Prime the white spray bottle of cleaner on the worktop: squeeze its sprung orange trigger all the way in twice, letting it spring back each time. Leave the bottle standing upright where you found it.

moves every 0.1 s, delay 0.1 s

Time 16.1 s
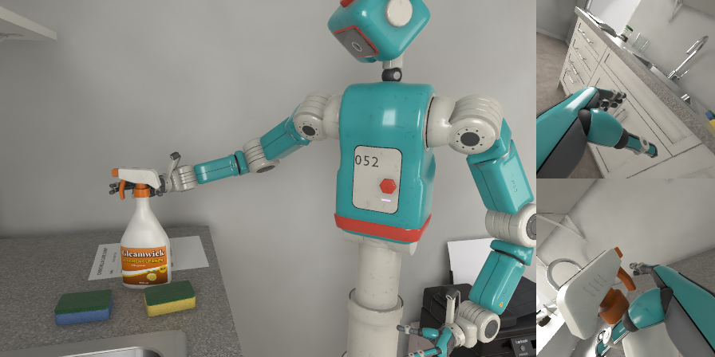C513 R428554454503505400400497496063t503481575i518584575m504585578r493527538l486526534e495541499 L560608401402507518516486598063t510508581i514431582m503430583r492430580l481431568e619560427

Ri498502498m499504499
Ri499501499m500504498
Rm500503499
hold
hold
R502498506
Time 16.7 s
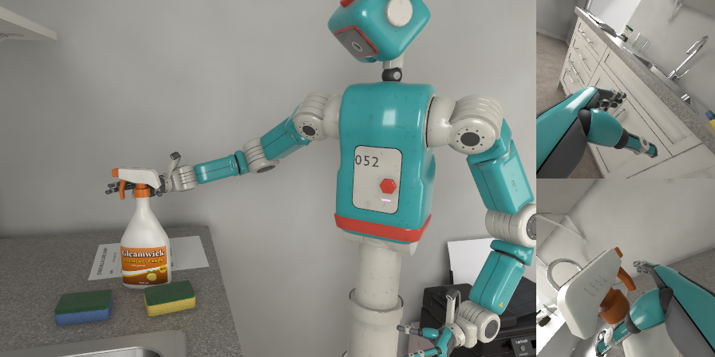C513 R428554454503505400400497496063t503482576i517588571m503592575r493527538l486526534e495541499 L560608401402507518516486598063t510508581i514431582m503430583r492430580l481431568e619560427

R502498512
R502498517
R502498520
R503497523
R506496526
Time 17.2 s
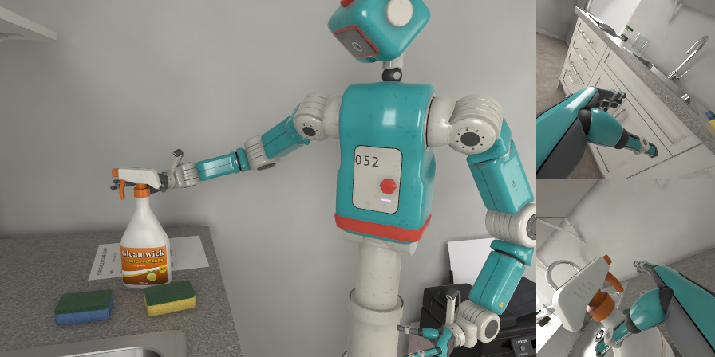C513 R429553462503505400400497496063t503482576i517588571m503592575r493527538l486526534e496540500 L560608401402507518516486598063t510508581i514431582m503430583r492430580l481431568e619560427

R512494525
R518492521
R523491514
R525491508
R517494504
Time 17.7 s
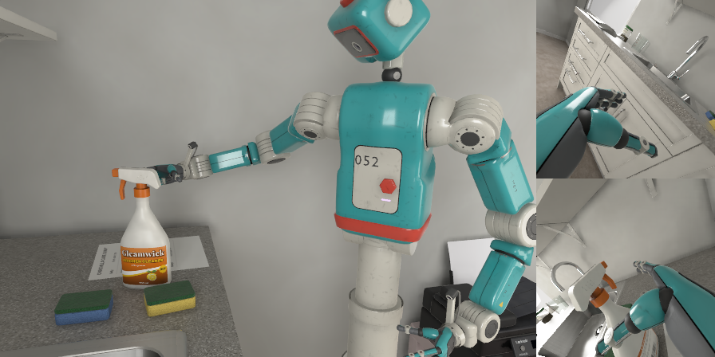C513 R437550473503505400400497497063t503482576i517588571m503592575r493527538l486526534e503537507 L560608401402507518516486598063t510508581i514431582m503430583r492430580l481431568e619560427

R506497501
hold
hold
hold
hold
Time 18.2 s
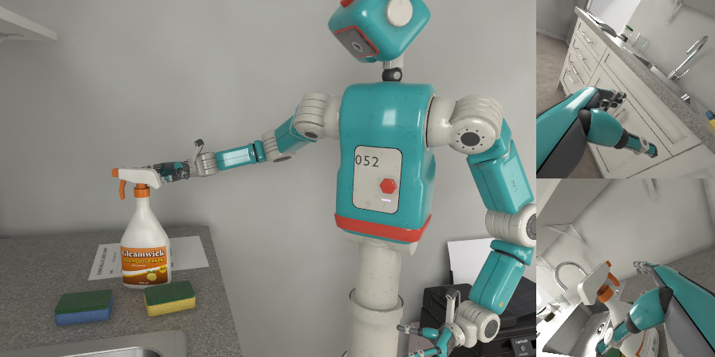C513 R439549474503505400400497496063t503482576i517588571m503592575r493527538l486526534e507536509 L560608401402507518516486598063t510508581i514431582m503430583r492430580l481431568e619560427

hold
hold
hold
hold
hold
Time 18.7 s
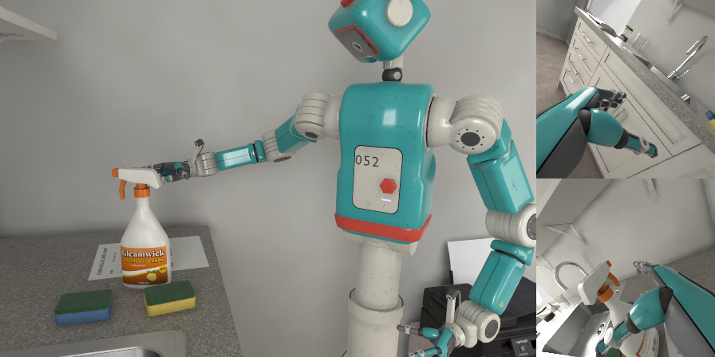C513 R439549474503505400400497496063t503482576i517588571m503592575r493527538l486526534e507536509 L560608401402507518516486598063t510508581i514431582m503430583r492430580l481431568e619560427

hold
hold
hold
hold
hold
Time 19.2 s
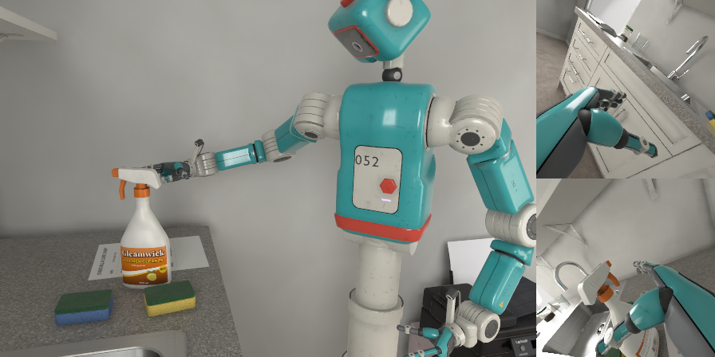C513 R439549474503505400400497496063t503482576i517588571m503592575r493527538l486526534e507536509 L560608401402507518516486598063t510508581i514431582m503430583r492430580l481431568e619560427

done
